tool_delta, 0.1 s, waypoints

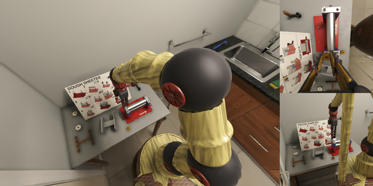R -109 684 388, 0 100 0, 49 0 -87, 26. Base. Camera 1732, 0 82 57, 100 0 0

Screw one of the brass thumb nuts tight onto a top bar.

R500500510500500500475 B500500500
